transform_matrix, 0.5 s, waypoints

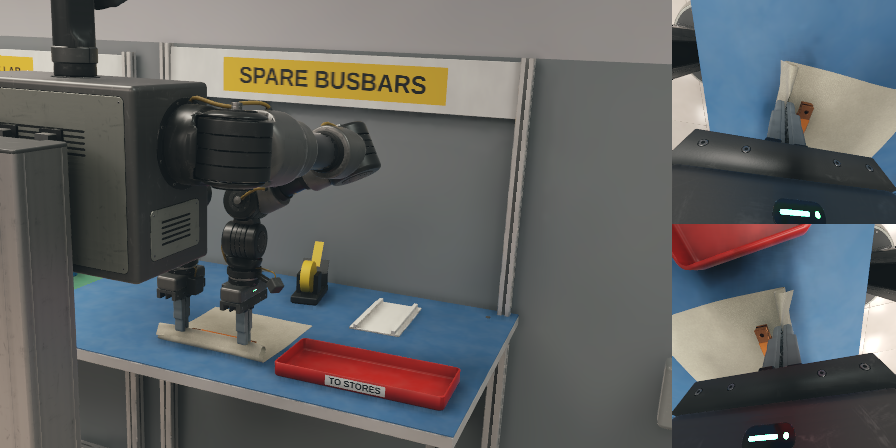R 419 -73 922, 0 0 -100, -100 1 0, 2. L 418 79 922, 0 1 -100, 100 1 0, 2. Base. Camera -820 -798 1514, 89 38 -23, 40 -92 4
right matrix: -0.005 -1.000 0.001 0.419 -1.000 0.005 -0.001 -0.073 0.001 -0.001 -1.000 0.922; gripper: 0.002
left matrix: -0.007 1.000 0.002 0.418 1.000 0.007 0.007 0.079 0.007 0.002 -1.000 0.922; gripper: 0.002
base: 0.000 0.000 0.000

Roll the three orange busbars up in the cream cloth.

right matrix: 0.000 -1.000 -0.002 0.468 -1.000 0.000 0.000 -0.073 0.000 0.002 -1.000 0.922; gripper: 0.000
left matrix: -0.001 1.000 -0.005 0.467 1.000 0.001 0.005 0.078 0.005 -0.005 -1.000 0.922; gripper: 0.000
base: 0.000 0.000 0.001
